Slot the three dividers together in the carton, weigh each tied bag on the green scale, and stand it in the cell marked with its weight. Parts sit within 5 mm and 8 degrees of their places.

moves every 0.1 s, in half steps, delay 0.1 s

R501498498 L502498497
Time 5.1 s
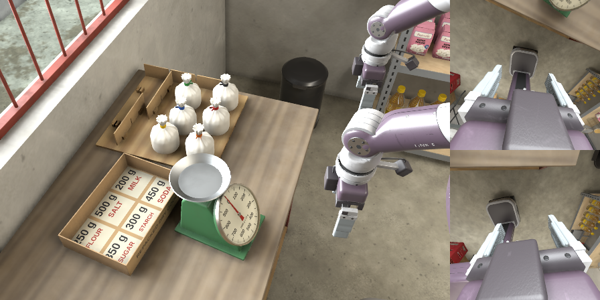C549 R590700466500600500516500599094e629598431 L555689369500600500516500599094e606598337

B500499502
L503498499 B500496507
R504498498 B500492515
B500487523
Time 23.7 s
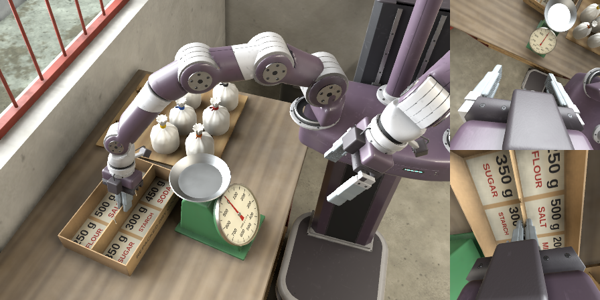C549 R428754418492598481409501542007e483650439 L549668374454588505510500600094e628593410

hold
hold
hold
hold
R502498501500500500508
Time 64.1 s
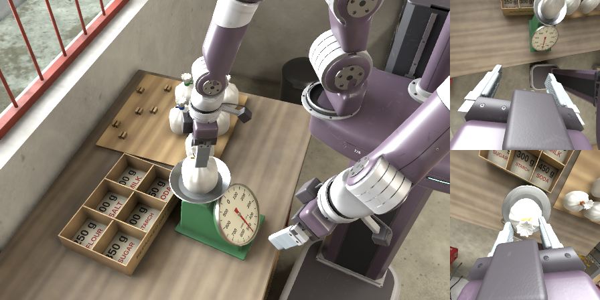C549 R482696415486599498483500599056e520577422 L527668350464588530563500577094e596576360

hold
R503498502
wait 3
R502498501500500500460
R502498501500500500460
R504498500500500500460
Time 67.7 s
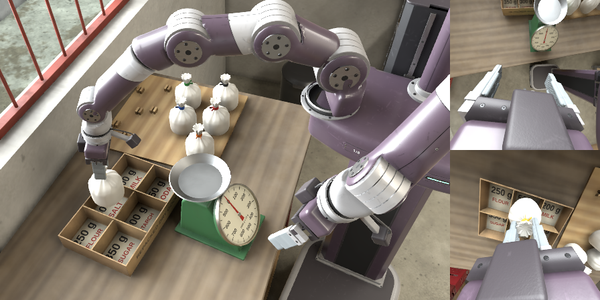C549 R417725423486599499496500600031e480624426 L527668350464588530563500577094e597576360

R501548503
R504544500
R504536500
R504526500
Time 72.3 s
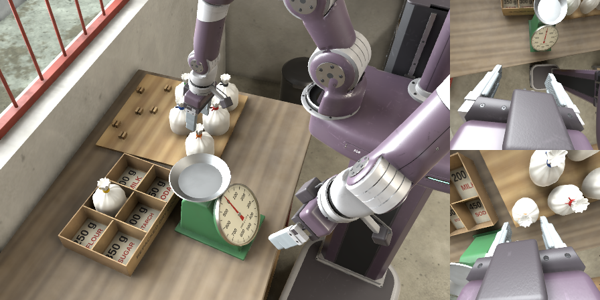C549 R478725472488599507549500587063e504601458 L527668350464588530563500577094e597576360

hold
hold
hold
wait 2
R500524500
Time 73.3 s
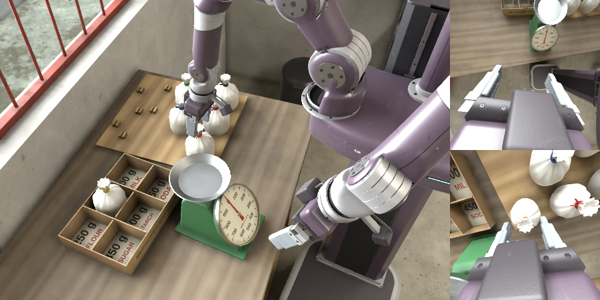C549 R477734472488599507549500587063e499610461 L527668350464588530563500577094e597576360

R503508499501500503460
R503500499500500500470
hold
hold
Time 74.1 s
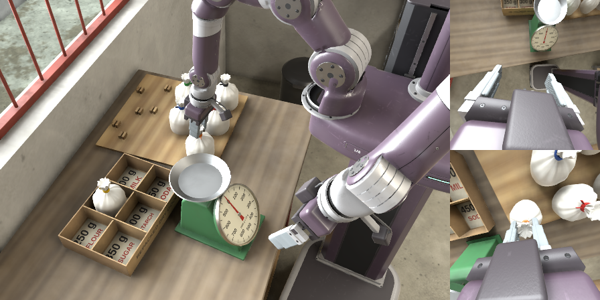C549 R477736472488599507549500587030e498611461 L527668350464588530563500577094e597576360

R504440500e533454482 Le501500498
R502410501e547430474
R504394498
R503386495500498500500
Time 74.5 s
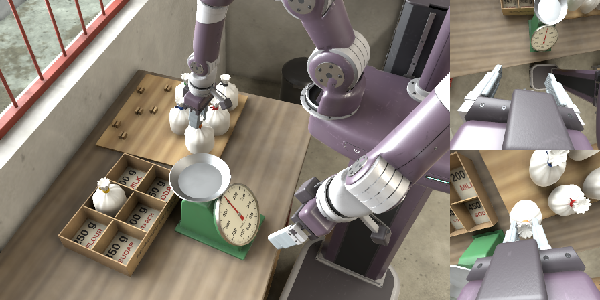C549 R478723472488599507549500587030e504602458 L527668350464589530563500577094e597576360

R501388489500496500500
R500394475500492500500
R504402456500488500500
R507416435500482500500
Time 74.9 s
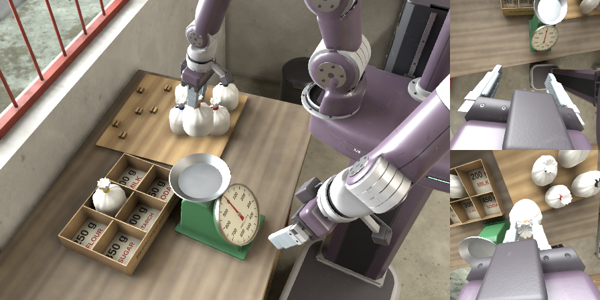C549 R478699467487599506544500590030e517581448 L527668351464589530563500577094e596576360

R508430417500474500500
R508450404500468500500
R507466398497466501500
R505480397497464501500
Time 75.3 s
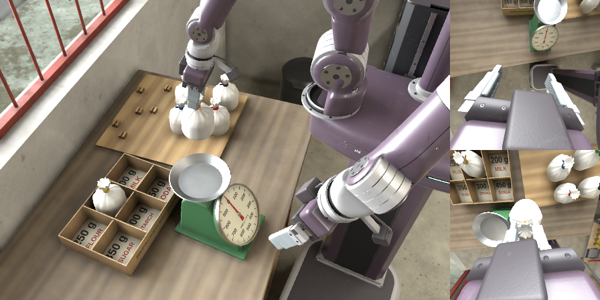C549 R479689451486599505527499596030e524574439 L527668350464588530563500577094e596576360

R507488398498464499500
R509490399500462500500
R509492402499462502500
R508504408497466501500
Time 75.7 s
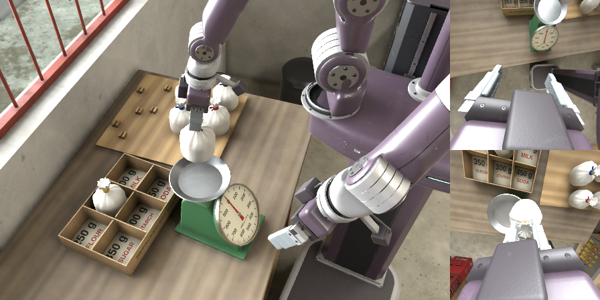C549 R480687430486599501501499600030e527572430 L527668350464589530563500577094e596576360

R507518419498470499500
R505530450498480499500
R504536481
R504532498
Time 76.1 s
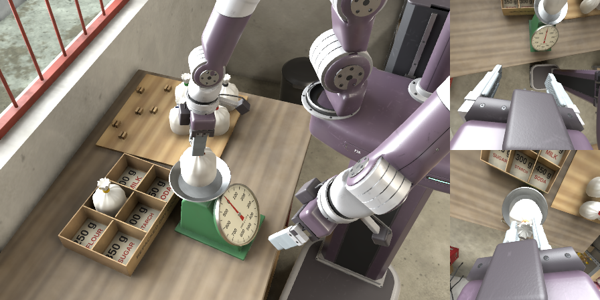C549 R481693416487599498483500599030e522575423 L527668350464588530563500577094e596576360

R503522502
R504510500
R504504500500500500526
R504500500
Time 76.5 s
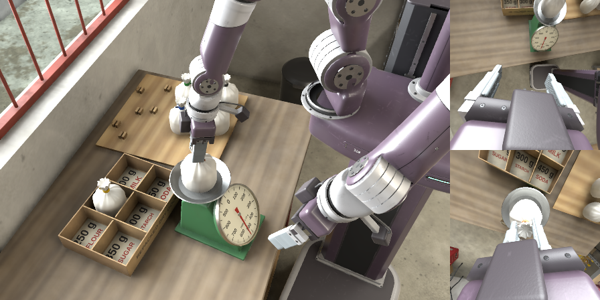C549 R481696416486599498483500599030e520577422 L527668350464588530563500577094e596576360

hold
R502496501
R503496502
hold
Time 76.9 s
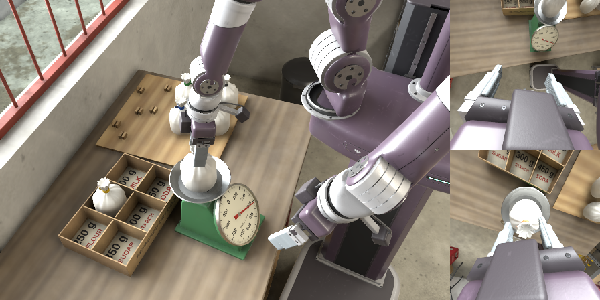C549 R481697416487599498483500599056e520577422 L527668350464588530563500577094e596576360

hold
hold
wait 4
R502496501502500501460
R502496501502500501460
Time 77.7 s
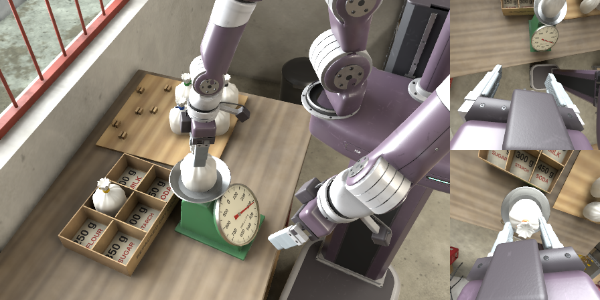C549 R481697416486599498483500599056e520577422 L527668350464588530563500577094e596576360

R504498500500500500460
R504498500499500502469
hold
hold
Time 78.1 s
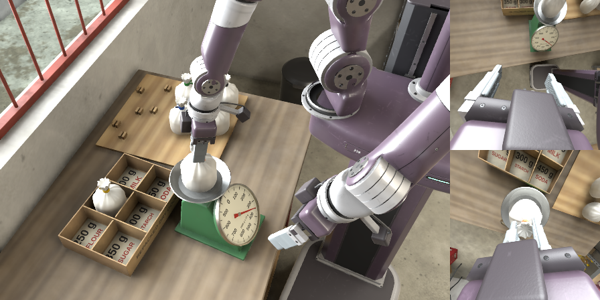C549 R481696416486599498483499599030e520577422 L527668350464588530563500577094e596576360

R502484501
R504458500
R487444499500500500500
R458446497
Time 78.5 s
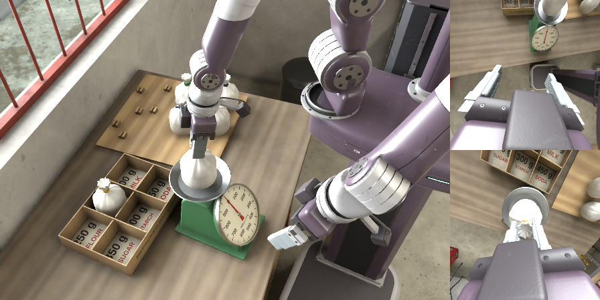C549 R481691416486599498483500599030e523575423 L527668350464588530563500577094e596576360

R427466495500502500500
R403490493500504500500
R392504492
R390508491498502503500
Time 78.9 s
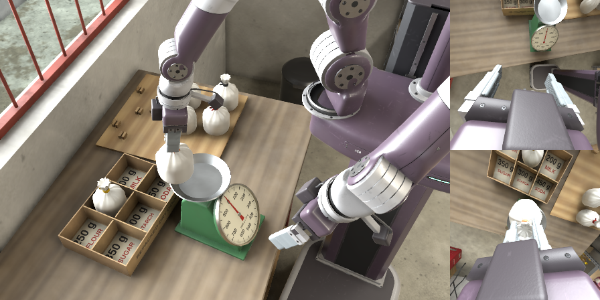C549 R464687415488599498485500599030e518575423 L527668350464588530563500577094e596576360

R399520491500502504500
R414544493500502504500
R438568495
R467584497
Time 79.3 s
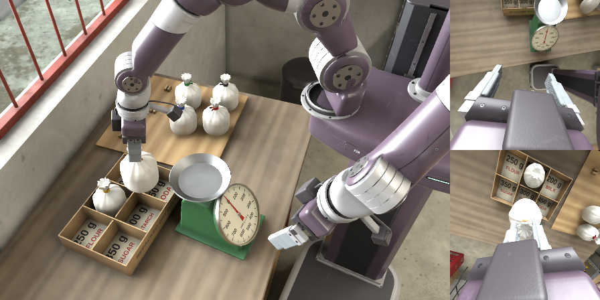C549 R442697413487599498486500599030e499590421 L527668350464588530563500577094e597576360

R491590500
R502590501
R504580500
R504564500
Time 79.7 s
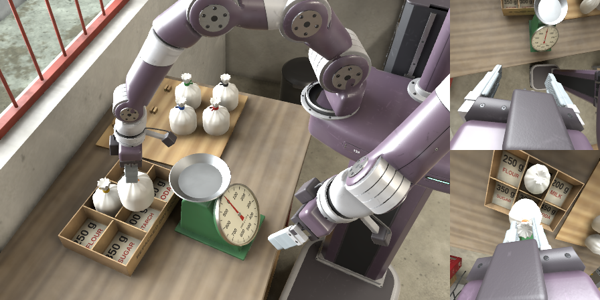C549 R440714413486599498486500599030e493600420 L527668350464588530563500577094e597576360

R504542500
hold
R503500502
hold
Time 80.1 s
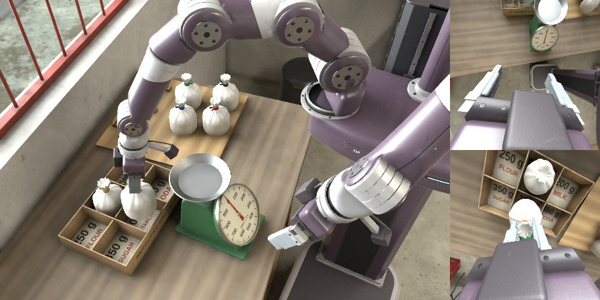C549 R440722413486599498486500599030e489608419 L527668350464588530563500577094e597576360

hold
hold
R502514501
R500532500
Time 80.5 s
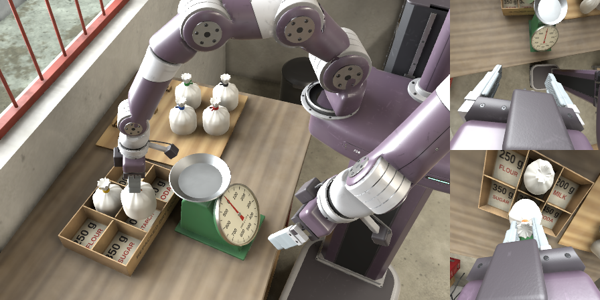C549 R440723413486599498486500599030e489609419 L527668350464588530563500577094e597576360

R502544501
R502546501
R503544502
R503534502
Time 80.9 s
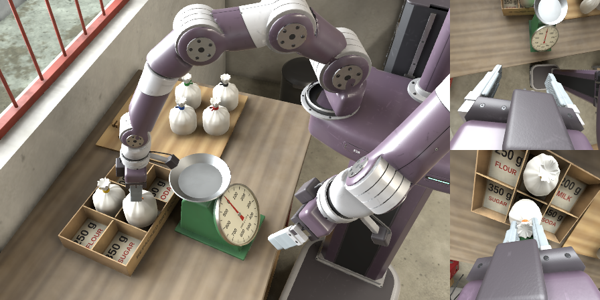C549 R440732413486599498486500599030e486615419 L527668350464588530563500577094e597576360

R503524502
R504516500
R504508500
R502502501500500500524
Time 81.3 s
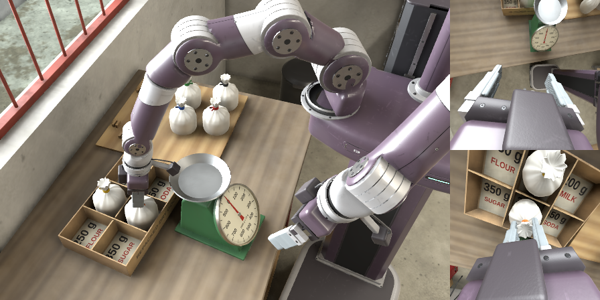C549 R440738413486599498486500599030e485622419 L527668350464588530563500577094e597576360

R502496501
hold
hold
hold
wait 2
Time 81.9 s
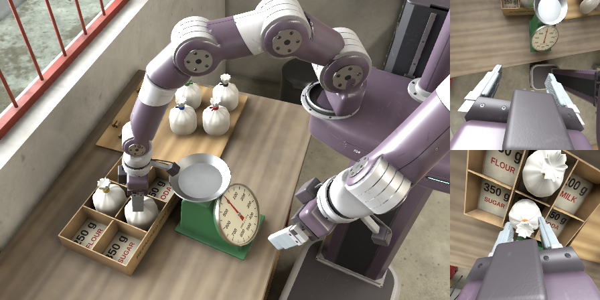C549 R440738413486599498486500599054e485622419 L527668350464588530563500577094e596576360

R503470502
R506444506500502500500
R510436531501508503500
R518446561500514504500
